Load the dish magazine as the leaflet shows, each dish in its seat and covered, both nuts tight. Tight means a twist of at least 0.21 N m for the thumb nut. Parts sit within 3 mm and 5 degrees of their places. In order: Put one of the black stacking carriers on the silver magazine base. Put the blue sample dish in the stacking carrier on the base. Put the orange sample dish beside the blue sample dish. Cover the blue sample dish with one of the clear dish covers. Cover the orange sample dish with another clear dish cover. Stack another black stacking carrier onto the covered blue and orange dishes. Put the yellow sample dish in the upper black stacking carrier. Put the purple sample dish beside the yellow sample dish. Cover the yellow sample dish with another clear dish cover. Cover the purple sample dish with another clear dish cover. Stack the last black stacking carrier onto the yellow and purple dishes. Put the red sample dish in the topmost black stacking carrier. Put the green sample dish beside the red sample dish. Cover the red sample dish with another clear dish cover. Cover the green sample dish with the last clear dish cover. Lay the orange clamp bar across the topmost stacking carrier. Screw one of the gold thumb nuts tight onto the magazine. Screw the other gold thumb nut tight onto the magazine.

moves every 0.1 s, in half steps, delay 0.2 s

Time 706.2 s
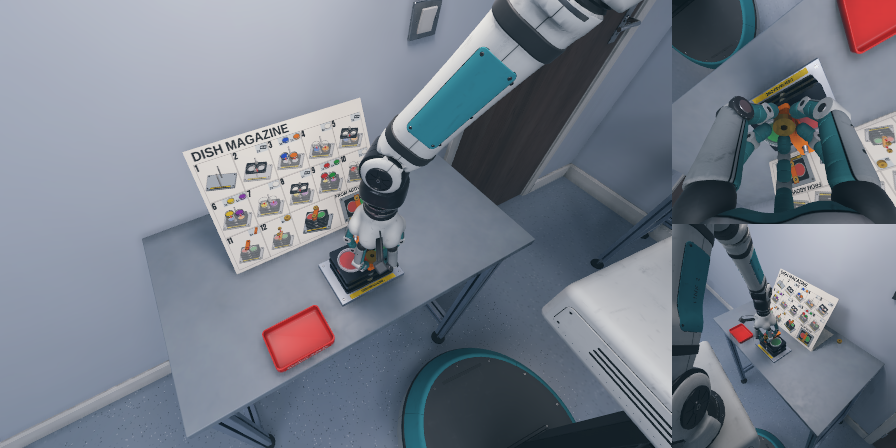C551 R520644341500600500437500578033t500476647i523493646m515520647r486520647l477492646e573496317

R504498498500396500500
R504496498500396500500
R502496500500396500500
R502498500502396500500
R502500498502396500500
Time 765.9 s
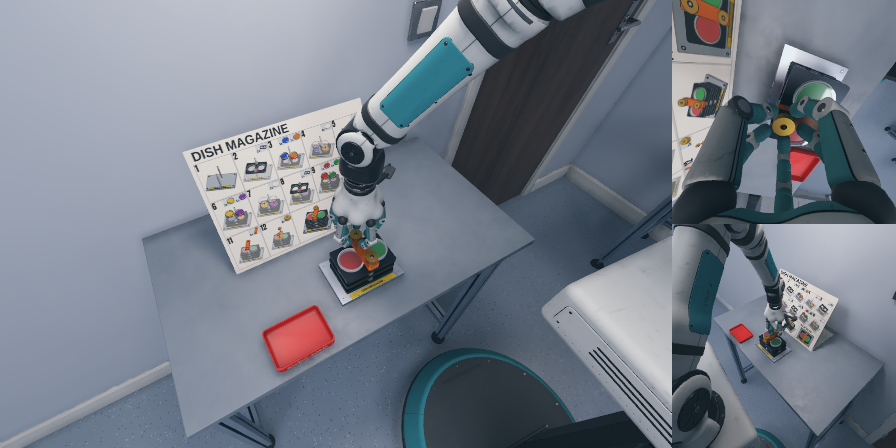C551 R512644355500600500498500400033t500475646i524492647m515520647r486519646l476493646e570502323

R504498500500400500500
R504498498500426502500
R502498498500468502500
R502498500500494500500
hold
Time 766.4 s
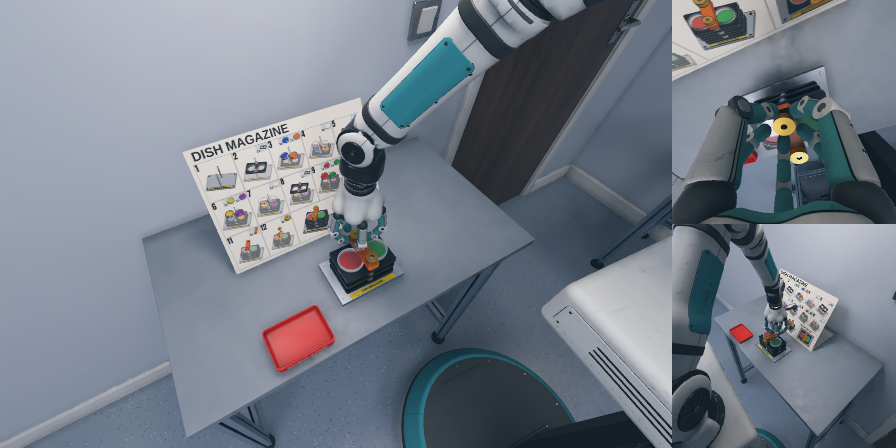C551 R513644355500600500571500430033t500475646i524492647m515520647r486519646l476493646e570502323

Ri499501499m499500500r500501500
Rt500503500i496502499m497497500r502498500l503501500
R502496498500502500500t500505501i495502500m497496500r502497501l504501501
R502496498500506500500t500505500m497495500l504501500
R502498500500508500500t500505500i496501500m497495500r503496500l505501500
R504498500500532500500i499500500m500499500r504495500l505502500
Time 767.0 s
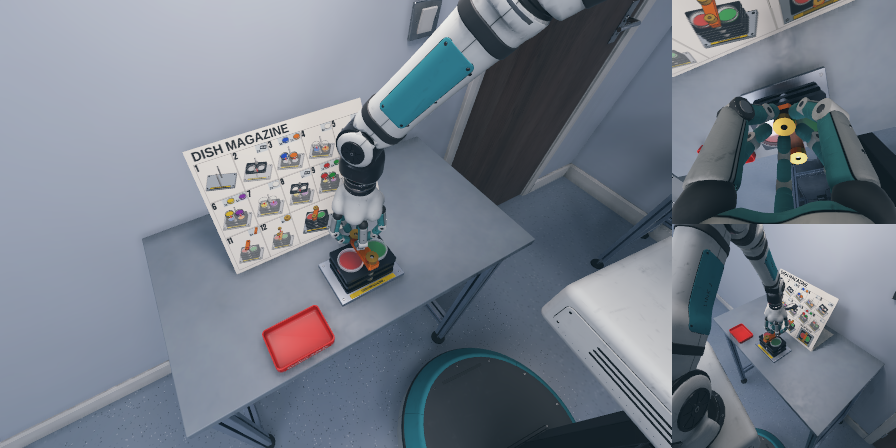C551 R512644355500600500571500430029t500478647i521493646m513518647r487518646l478493647e570502323

R504498500500572502500t500501500m500500499l505502500
R504500498500596502500t500504498i495502498m496495497r502497498l504501498
R504500500500600500500t500508496i489504495m491489494r505492495l509502495
R504500500500600500500t500512493i484506491m488485491r507488491l514504491
R504498498500602500500t500513493i484506491r508487491l515504491
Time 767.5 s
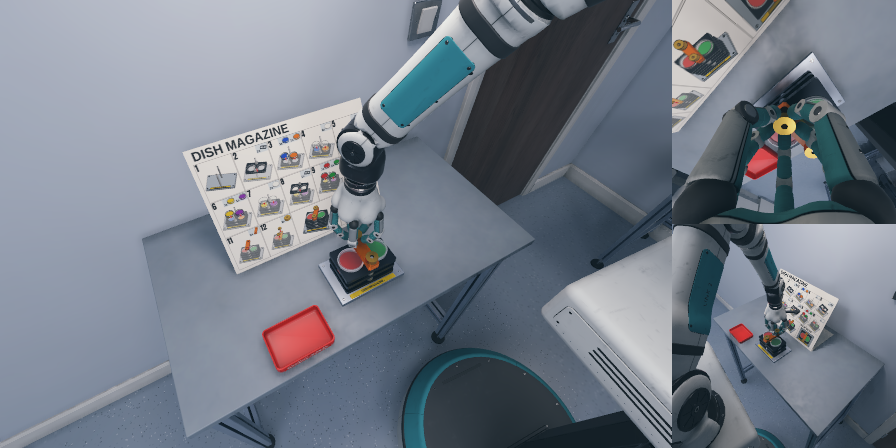C551 R512644355499600500531500405024t500480648i520493647m513517647r490515648l482494648e570502323

R502498498500602500500t500512494
R502498498500600500500i486505492r509488492l514505492
R504498498500600500500l514506492
R504498500500602500500
R504498498500602500500
